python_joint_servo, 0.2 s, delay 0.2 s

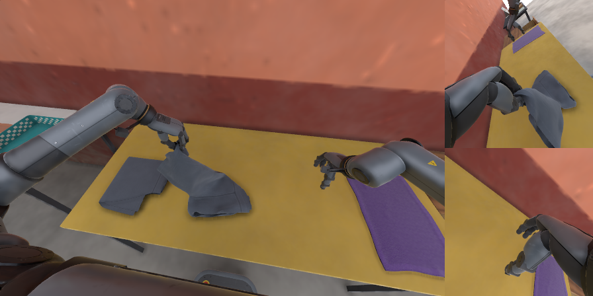R joints 7 78 -15 117 -129 59 -137, 500 -295 450, 0 -1 -100, 100 -8 0, 76, tips 17 1 124, 28 92 125, 6 93 125, -17 93 121. L joints 17 70 -13 122 97 -72 -34, 484 230 525, 0 0 -100, -28 96 0, 0, tips 17 -43 121, 25 -59 126, 6 -56 124, -13 -51 121. Torso joints 821. Base. Head 9 49. Camera 128 12 962, 65 10 -75, 15 -99 0
right.servo_j([0.119, 1.353, -0.261, 2.036, -2.251, 1.037, -2.397])
right.gripper.move(0.076)
right.move_thumb(0.017, 0.001, 0.124)
right.move_index(0.028, 0.092, 0.125)
right.move_middle(0.006, 0.093, 0.125)
right.move_ring(-0.017, 0.093, 0.121)
left.servo_j([0.305, 1.228, -0.219, 2.126, 1.700, -1.264, -0.597])
left.gripper.move(0.000)
left.move_thumb(0.017, -0.043, 0.121)
left.move_index(0.025, -0.059, 0.126)
left.move_middle(0.006, -0.056, 0.124)
left.move_ring(-0.013, -0.051, 0.121)
torso.move(0.821)
base.move(0.000, 0.000, 0.000)
head.move(0.151, 0.850)

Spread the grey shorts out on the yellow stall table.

right.servo_j([0.108, 1.357, -0.256, 2.062, -2.267, 1.038, -2.371])
right.gripper.move(0.078)
right.move_thumb(0.017, 0.000, 0.124)
right.move_index(0.028, 0.095, 0.125)
right.move_middle(0.006, 0.094, 0.125)
right.move_ring(-0.017, 0.095, 0.121)
left.servo_j([0.426, 1.249, -0.202, 2.182, 1.693, -1.296, -0.358])
left.move_thumb(0.020, -0.066, 0.110)
left.move_index(0.023, -0.039, 0.117)
left.move_middle(0.006, -0.050, 0.121)
head.move(0.153, 0.849)
